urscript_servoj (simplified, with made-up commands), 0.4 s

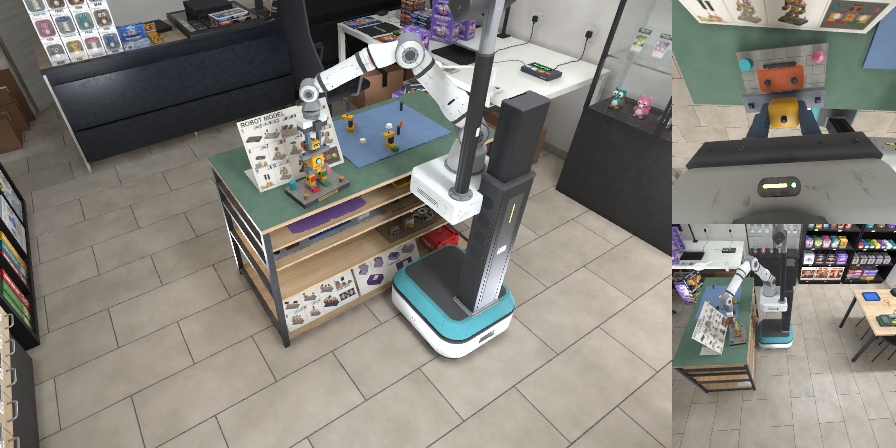R joints -58 35 82 0 64 50, 380 516 224, 0 0 -100, 14 -99 0, 37. Torso joints 500. Base. Camera -994 1189 1120, 66 -36 -65, -51 -86 -4
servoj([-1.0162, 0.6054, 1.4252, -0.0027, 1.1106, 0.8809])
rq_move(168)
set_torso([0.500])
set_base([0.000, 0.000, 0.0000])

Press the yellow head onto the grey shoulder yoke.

servoj([-1.0131, 0.6281, 1.4404, 0.0070, 1.0746, 0.8732])
rq_move(253)
